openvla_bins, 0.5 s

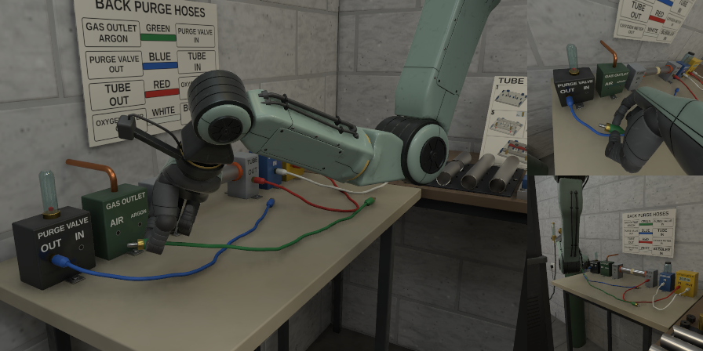R -165 111 699, -32 94 10, -17 -16 97, 2, tips 22 41 128, 27 68 131, 8 54 75, -14 52 67. Base. Camera 1207, -1 -97 -25

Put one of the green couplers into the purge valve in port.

99 135 136 121 197 145 0 128 128 128 128 128 128 128 128 128 128 128 128 128 128 128
